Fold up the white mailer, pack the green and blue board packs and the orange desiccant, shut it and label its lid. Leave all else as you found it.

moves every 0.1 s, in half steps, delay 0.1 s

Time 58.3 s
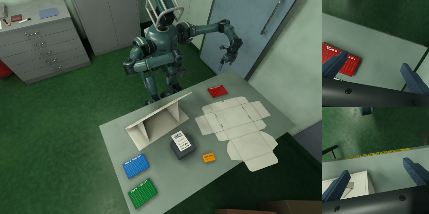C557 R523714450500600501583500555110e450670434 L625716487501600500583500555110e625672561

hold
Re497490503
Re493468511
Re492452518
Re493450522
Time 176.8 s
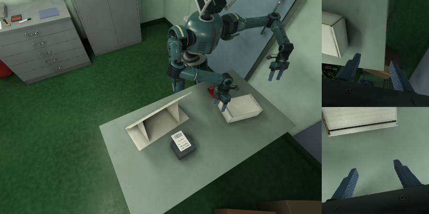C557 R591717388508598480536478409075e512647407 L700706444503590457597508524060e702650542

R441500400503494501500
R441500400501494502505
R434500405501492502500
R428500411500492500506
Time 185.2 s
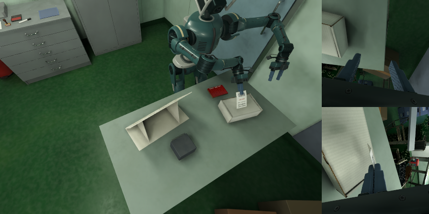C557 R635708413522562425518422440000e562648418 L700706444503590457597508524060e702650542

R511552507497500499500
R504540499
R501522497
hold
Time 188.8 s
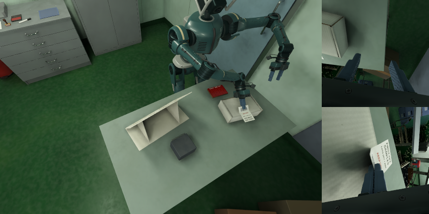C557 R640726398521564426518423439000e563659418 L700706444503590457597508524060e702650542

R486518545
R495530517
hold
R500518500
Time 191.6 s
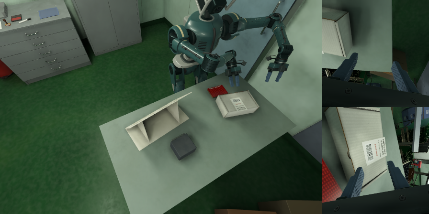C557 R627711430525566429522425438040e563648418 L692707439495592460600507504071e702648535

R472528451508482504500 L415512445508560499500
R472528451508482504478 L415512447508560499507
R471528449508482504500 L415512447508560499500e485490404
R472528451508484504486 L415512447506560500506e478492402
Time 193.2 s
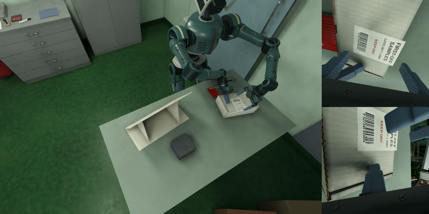C557 R617728410537573442539431438000e539654408 L637719404471595511521517404106e673653469

L502500499500500500500
hold
L503510497502500499500
L506524492504502501500
L504536492507504502500
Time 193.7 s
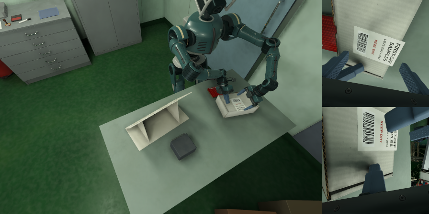C557 R617728410537573442539431438000e539654408 L637720404471595511521518404106e671655468

L500538500
L499534504
L499528504
L498520507
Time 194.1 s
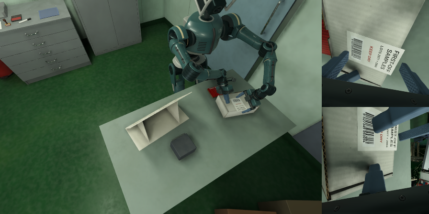C557 R617728410537573442539431438000e539654408 L637728404471595514519521404106e670659467

L498510511
L500502513
L501498508
L499496504
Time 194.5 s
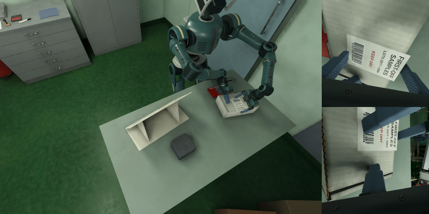C557 R617728410537573442539431438000e539654408 L637729406471595514520520404106e672659469

L499494503
L497492503
R498508501 L498490505e503486501
L498488505
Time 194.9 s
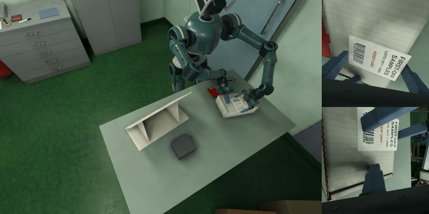C557 R617728410537573442539432438000e539653408 L637729406471595514520520404107e673658469

L496486508
L496486508
L498486507
L498490507
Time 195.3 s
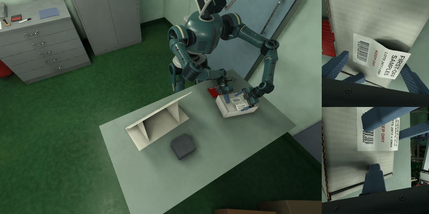C557 R617728410537573442539431439000e539653408 L636726408471595514520520404106e674656470

hold
hold
hold
hold
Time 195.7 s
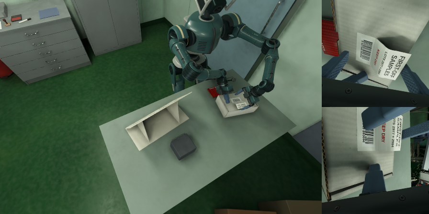C557 R617728410537573442539431439000e539653408 L636725409471595514520520404106e675656471

L500490500503500501496
L500476500504500501490
L499468503507500502500
L498468507509500501494
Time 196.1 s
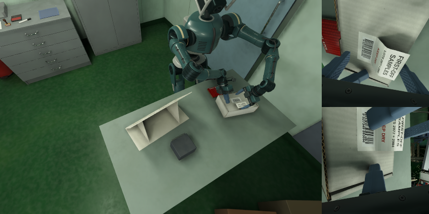C557 R617728410537573442539431439000e539653408 L636721409470594516520523405096e674654470

L499472509509500501500
L498474511510500503494
L498476511511500502500
L498478511511500502496
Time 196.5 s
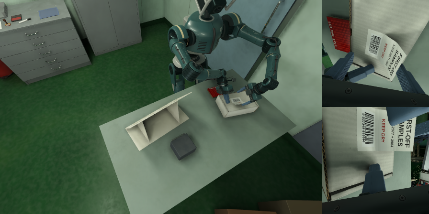C557 R617728410537573442539431439000e539653408 L636715411469592523519529406084e673652470

L496490508
L499502504504500501500
hold
hold
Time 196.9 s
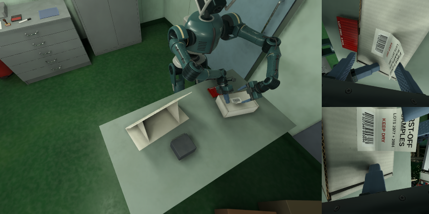C557 R617728410537573442539431439000e539653408 L635714413468591527519534408080e673652469

hold
hold
L502506493
L504508486500500500485
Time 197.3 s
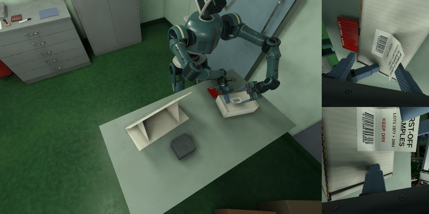C557 R617728410537573442539431439000e539653408 L635714413468591527519534408080e673653469

L503510484
L503510484500500500470
L503510484
L503508484500500500473
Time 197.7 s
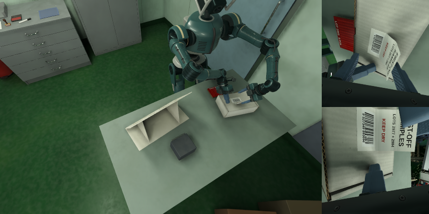C557 R617728410537573442539431439000e539653408 L636716410468591527519534408058e669654467

L503508484
L503510484500500500476
L503510484
L503508484500500500473
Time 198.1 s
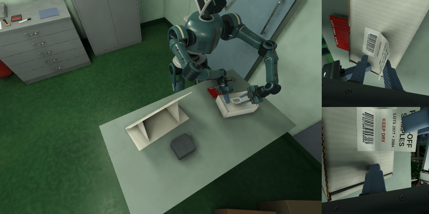C557 R617728410537573442539431439000e539653408 L637717406468591527519534408022e666656464

L502504489
L501502491
L502502495
L502500499
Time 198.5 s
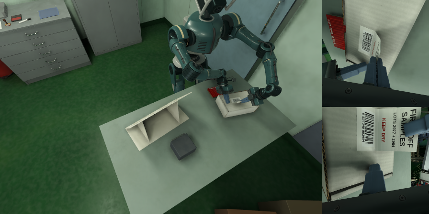C557 R617728410537573442539431439000e539653408 L637718404468591527519534408000e663657463

L500494506e513488506
L498488511e517482513
L496484514
L497484516
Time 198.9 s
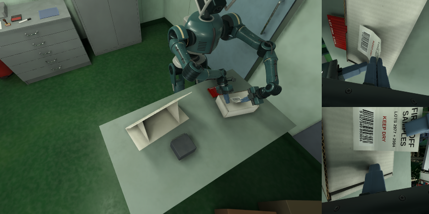C557 R617728410537573442539431439000e539653408 L637717406468591527519534408000e666654465

L495480517
L496478518
L495474523
L495474527
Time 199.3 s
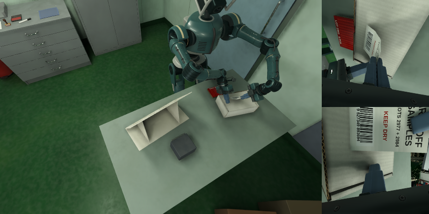C557 R617728410537573442539431439000e539653408 L636712410468591527519534408000e671651468

L494474532
L494476532
L494482530e520478520
L494488525e517486517
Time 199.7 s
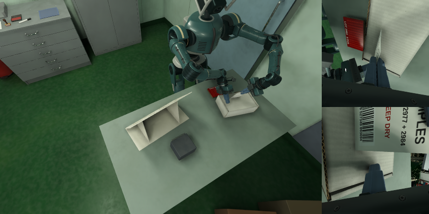C557 R617728410537573442539431439000e539653408 L635707417468591527519534408000e677647473

L498494513e510496509
Le504500505
hold
hold
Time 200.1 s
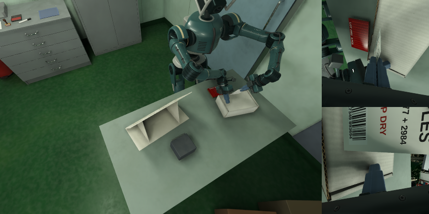C557 R617728410537573442539431439000e539653408 L634705420468591527519534408000e678647474

hold
hold
hold
L499502498
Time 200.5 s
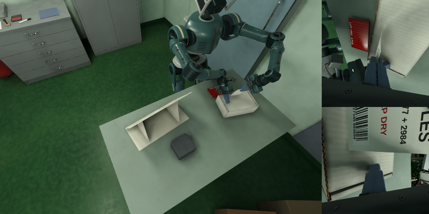C557 R617728410537573442539431439000e539653408 L634705420468591527519534408000e678647474

hold
hold
hold
L496504508500498500500
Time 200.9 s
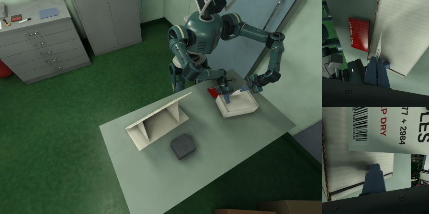C557 R617728410537573442539431439000e539653408 L634705419468591527519534408000e678647474

L495506515500494500500
L499510504
L504512486
L505514473
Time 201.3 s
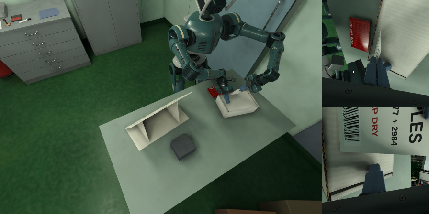C557 R617728410537573442539431439000e539653408 L634707420467591526522534409000e679648475

L508514468
L508518468
L506524470
L505528473
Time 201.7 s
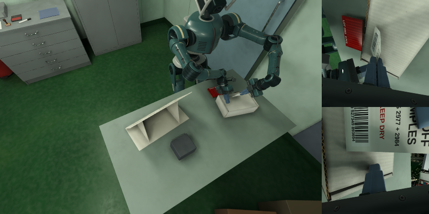C557 R617728410537573442539431439000e539653408 L635711413467591527521534409000e674651470

L506530475
L505532479
L504534482e483514487
L504534486e486512490
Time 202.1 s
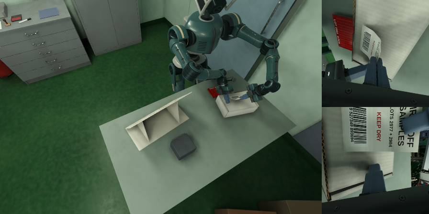C557 R617728410537573442539431438000e539653408 L636718409467591527521535409000e669655467

L502530489
L502526493
L501522496
L501516496
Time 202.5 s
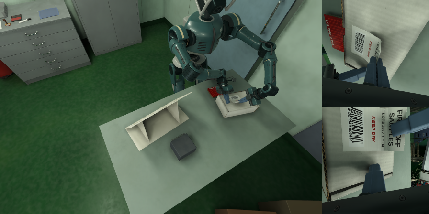C557 R617728410537573442539431439000e539653408 L636723408467591527521534409000e667658465

L501508497
L501504497
hold
hold
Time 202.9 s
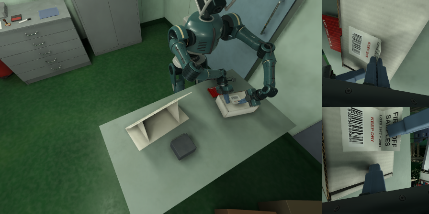C557 R617728410537573442539431439000e539654408 L636725407467591526521534409000e667659465

hold
L502500499500500500518
hold
hold
hold
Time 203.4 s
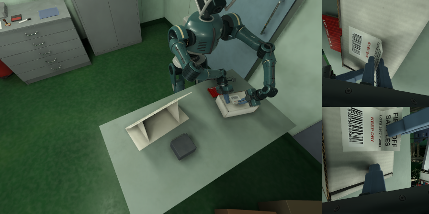C557 R617728410537573442539431439000e539654408 L637725407467591527521534409015e667659465

hold
hold
L501496497
L500486494
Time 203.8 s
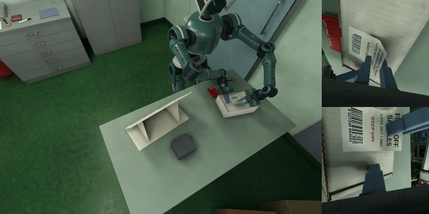C557 R617728410537573442539431439000e539654408 L637724407467591526521534409018e667659465

L501476491496500499500
L501468491491500499500
L502470493490500497500
L501484496
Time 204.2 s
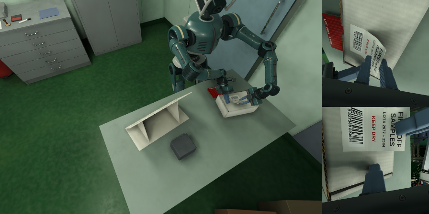C557 R617728410537573442539431439000e539654408 L637719406468592523522530407018e669655466

hold
hold
hold
hold
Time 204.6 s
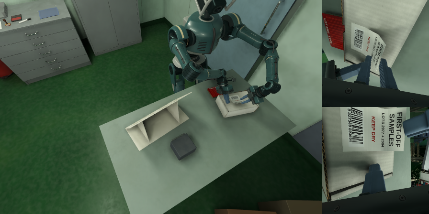C557 R617728410537573442539431439000e539654408 L637718405469593521522529407018e669655466

hold
L502498489493500498500
L505496477484500497500
L507496478477500495500e520482514
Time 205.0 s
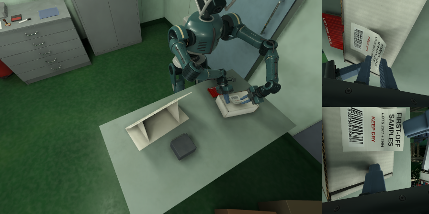C557 R617728410537573442539431439000e539654408 L637717404470594518522525406018e669654467

L505502485475500494490
L502508495475498494500
L499512503479498495500
L498508505489500498500
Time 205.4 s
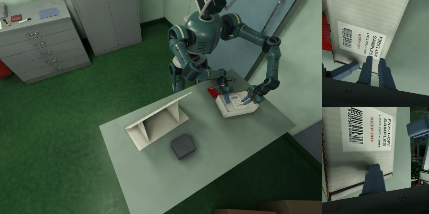C557 R617728410537573442539431439000e539653408 L638718401473596501523507403006e676651472

L499502503496500499500
hold
hold
hold
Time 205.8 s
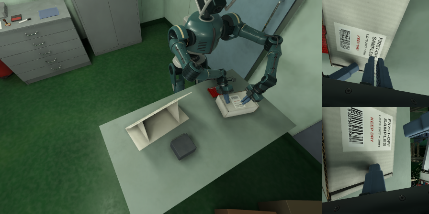C557 R617728410537573442539431439000e539653408 L638718402474597497523503403006e677651473

L499502498
hold
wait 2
L499516504511502502494
L499532509521502505500
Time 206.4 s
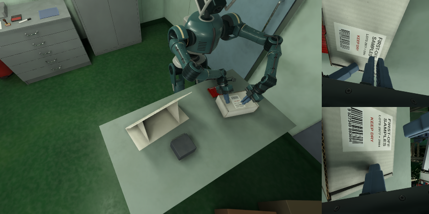C557 R617728410537573442539431439000e539653408 L638719402474597498523504403006e676652472

L498538507520500508500
L499534504511498507500
L499538503
L500540500503500501500e492518496
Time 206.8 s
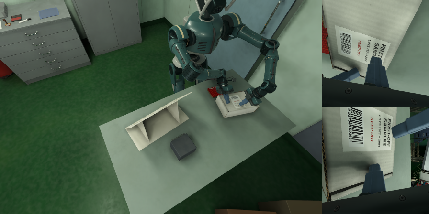C557 R617728410537573442539431439000e539653408 L637726404469595509523517404000e673658469

L499526498e492510496
L500518500e497506499
L501500502e503492501
L500480506e511484507
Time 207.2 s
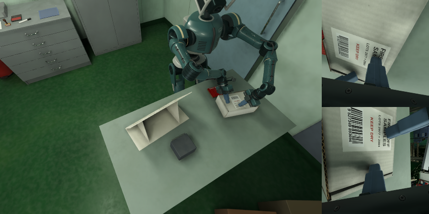C557 R617728410537573442539431439000e539654408 L637728404469595510523517404000e672658469

L494478519503498509500e521496518
L492488532507496521500e526508520
L492500537511494526500
L491504535511494526500
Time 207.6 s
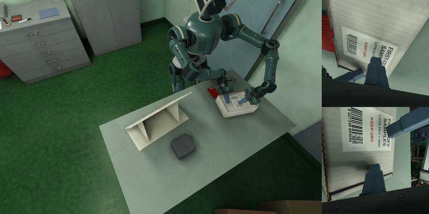C557 R617728410537573442539431438000e539653408 L636725409460591513523523405000e677659473

L494520524506498517500
L498532507502500506500
L499526498
L501514497
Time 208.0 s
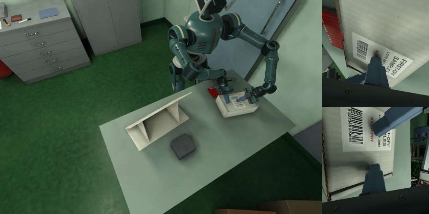C557 R617728410537573442539431439000e539653408 L635728413451586515522529407000e679662475

L500494500
L499476504500500500500
L495476517505498509500
L494488530509494518500
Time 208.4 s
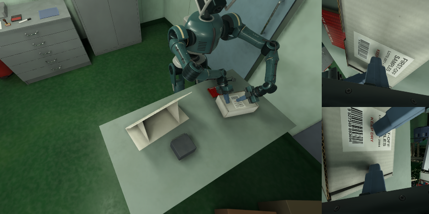C557 R617728410537573442539431439000e539653408 L635725414450585516522530407000e681662477

L492500537511492524500e525514527
L493504534510492522500
L495520521507496513500
L496534508
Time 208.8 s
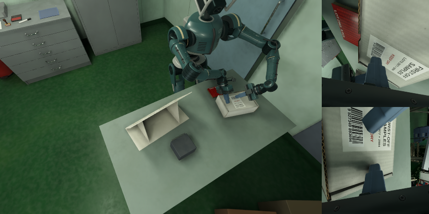C557 R617728410537573442539431439000e539654408 L633725421437576518521539411000e685665482

L500526500503500501500
L499510498
L499492498
L499474498499500498500
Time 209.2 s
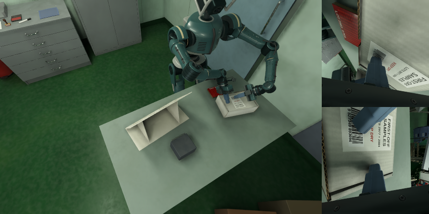C557 R617728410537573442539431439000e539654408 L633728422436575519521541411000e684666481

L499472498
hold
hold
hold
